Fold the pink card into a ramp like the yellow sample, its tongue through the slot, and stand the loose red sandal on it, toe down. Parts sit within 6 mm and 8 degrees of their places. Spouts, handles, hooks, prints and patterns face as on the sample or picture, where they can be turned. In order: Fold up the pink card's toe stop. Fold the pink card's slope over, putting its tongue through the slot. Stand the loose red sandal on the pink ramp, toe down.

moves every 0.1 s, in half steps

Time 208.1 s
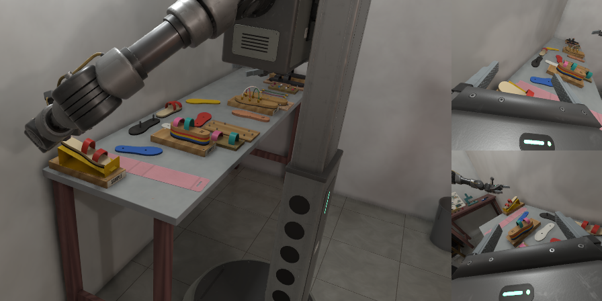C526 R522605650411516456456500590110e613533678 L399620536501516599600503499110e443568435

hold
R499502492502498500500 L502500502498500498500
R497504482502496498460 L508502503494498496490
R492508462506494494460 L516504507487494491500
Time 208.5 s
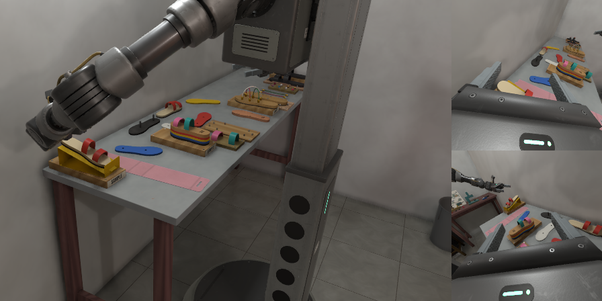C526 R522605648412516455455500589096e613533678 L400621537501518598600501499100e443567435

R486514443509490491460 L525508508481490483500
R481520419511484489460 L535510514473488478500
R477526397515478487460 L545514517464484472500
R475532383517476485460 L553518521458478469500
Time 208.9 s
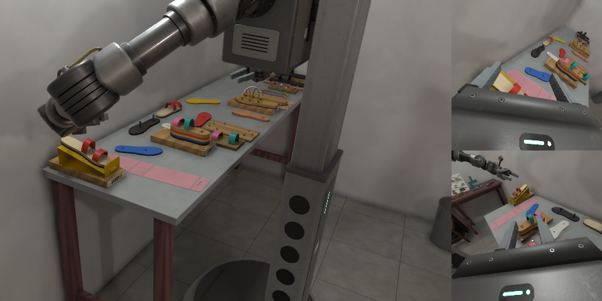C526 R518610629420528447443496582031e612537677 L408623540495540591598484512100e444564431

R474538375519474483462 L560522522454472467500
R474540373519472483500 L562524522452468467500
R474540371517470483500 L564526522452464467500
R472542376517470483500 L563528520452462471500
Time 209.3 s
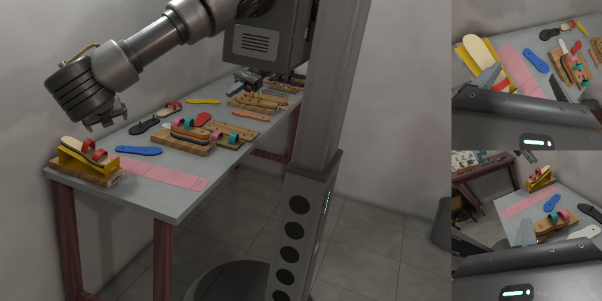C526 R512618603436544437428493569000e609556671 L422629545489570571586470542100e441563434

R472546374517470483500 L563530520452460473500
R472550374515470483500 L561532518452456477500
R474552377515472485500 L561536518453454481500
R475552383515472485500 L559538518455454485500
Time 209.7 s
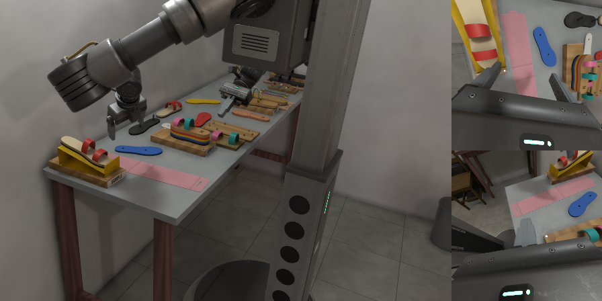C526 R507628579453556432416495554000e592581661 L434635548485589544565476572100e433567456

R477554387513472485500 L555540517457456487500e471498672
R480560399511474487500 L549546515463460490500e480484662
R485568419509480489500 L539554510470466494500e493480637
R488574443506486494500 L532560506476476496500e502488602
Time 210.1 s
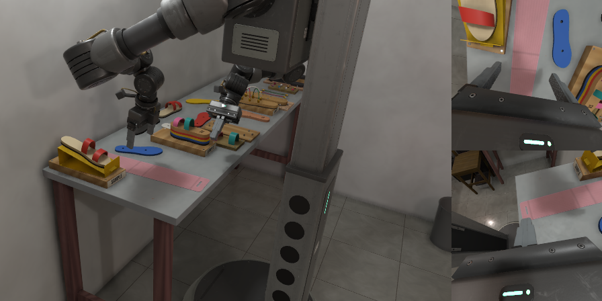C526 R503642557472566430407499537000e572597647 L445646551483598513539495592100e429566487

R493576460504490496500 L524560502484484497500e507492574
R497572478 L514556501490490499500e509500544
R499564492502498498500 L504550502e511512517
R500548500 L502538500
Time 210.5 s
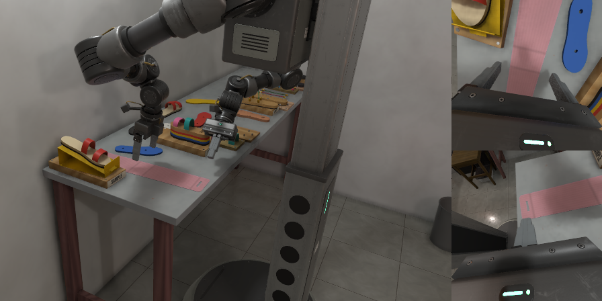C526 R502657553476567430406500533000e568601639 L447657552484598505533500594100e431566497

R500530500 L500526498
R502516500 L500512500
hold
L502500500
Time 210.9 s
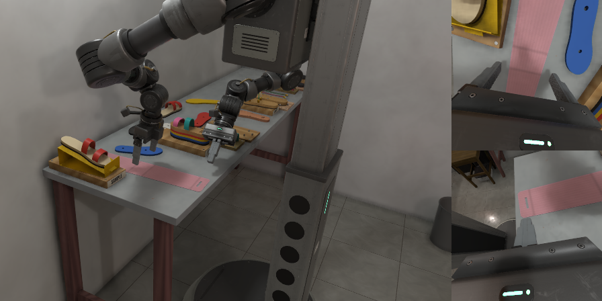C526 R502660553476567430406500533000e569602638 L447659552484598506533500594100e432568497

hold
L500500500
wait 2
L500500500
R500504500 L500508500498500496500
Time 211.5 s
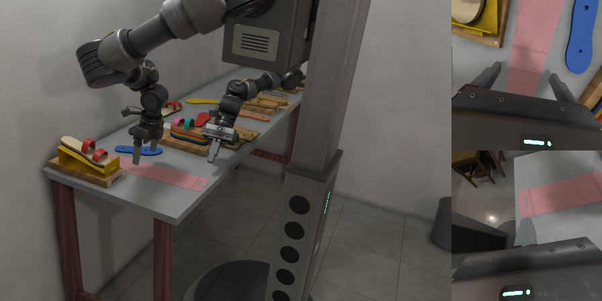C526 R502660553475567430406500533000e569602638 L447660552484598506533500594100e432568497

R500508502 L498518502497500490500
R500512502 L498532504495500484500
R500516502 L496544502493500480500
R502514502 L498546502493500482500
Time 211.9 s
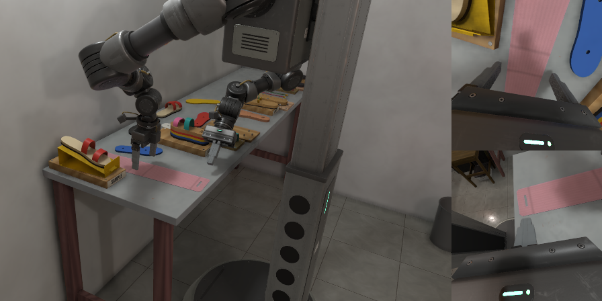C526 R502662553475567430406500533000e569602638 L447665552492600503533500594100e434570498

R502508502 L500540502495498486500
R500504500 L500528500
L498516500
L500508500
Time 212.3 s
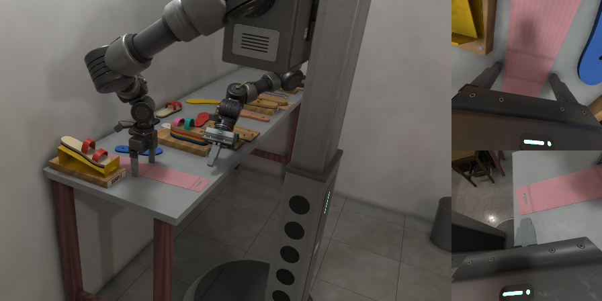C526 R502664553476567430406500533000e569602637 L446672553500600500533500595100e436572500

hold
hold
hold
hold
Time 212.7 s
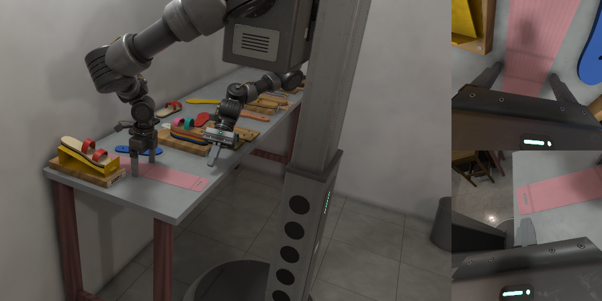C526 R502664553475567430406500533000e569602637 L446672553500600500533500595100e436572501

L500506498500500500484
hold
hold
hold
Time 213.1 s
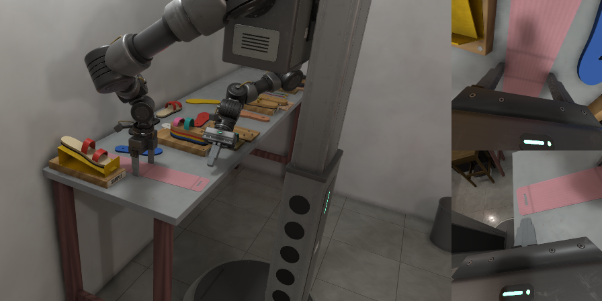C526 R502664553475567430406500533000e569602637 L446672553500600500533500595088e436572500

hold
L500500498
R500502498 L500492498500502498495
R499504492500502500500 L500480498500504498500
R501506482500506500500 L500470498498506498500
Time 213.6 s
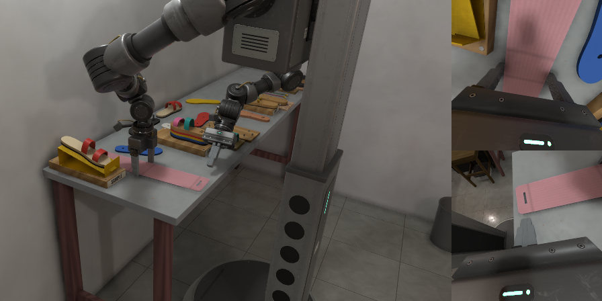C526 R502664553475567430406500534000e569602637 L446670553501600500534500594087e435571500

R500512470500508500500 L502470496498508498500
R499516460500510500500e506512474 L504474494498510498500
R499518460500512500500e501508478 L504480494500510498500
R498516464500512500500e497506484 L502482494500510498500
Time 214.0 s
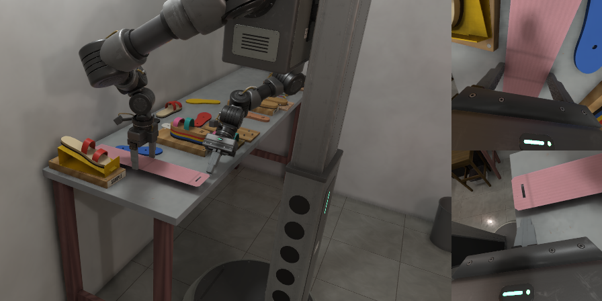C526 R502667545470567432408500540000e570605632 L447665551502600499540500592087e433568499

R498512472500508500500e495504488 L502488496500508498500
R499508482500506500500e496502494 L502492498500506498500
Re498500500
R500500498
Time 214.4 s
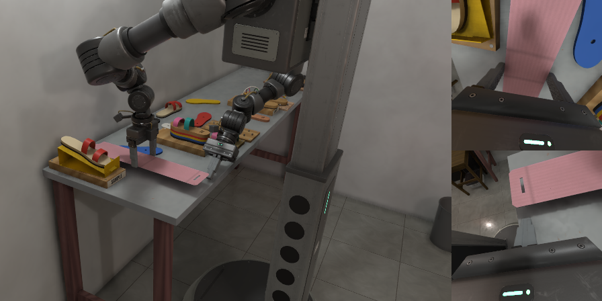C526 R502669541467567433410500544000e569605630 L447663551503600499544500590087e432567499

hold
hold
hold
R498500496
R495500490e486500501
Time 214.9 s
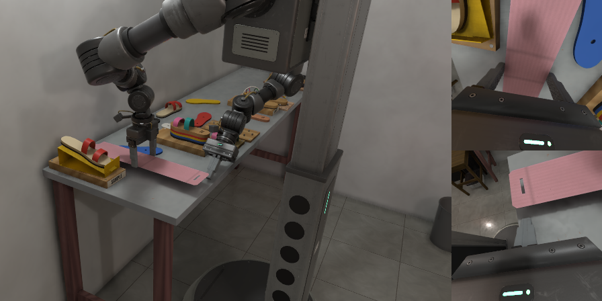C526 R502669541467567433410500544000e569605630 L447663551503600499544500590087e432567499

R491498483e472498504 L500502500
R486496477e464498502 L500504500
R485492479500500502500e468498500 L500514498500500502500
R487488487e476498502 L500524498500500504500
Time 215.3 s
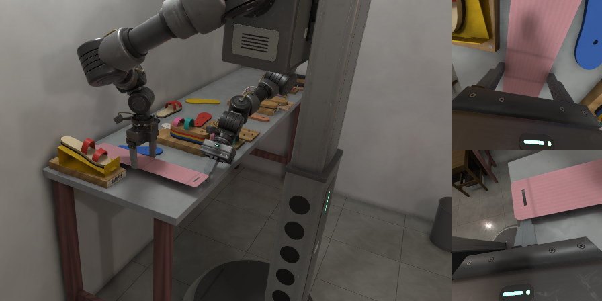C526 R499668537467567433410500544000e562605630 L447665551502600499544500590087e432567499

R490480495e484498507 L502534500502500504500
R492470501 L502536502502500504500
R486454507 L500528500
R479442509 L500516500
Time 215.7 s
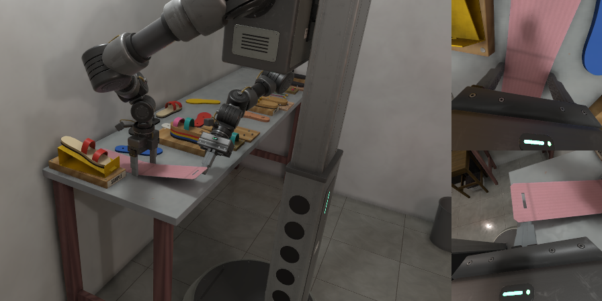C526 R496660537467567433410500544000e559604632 L447671551500600500544500590087e435571499

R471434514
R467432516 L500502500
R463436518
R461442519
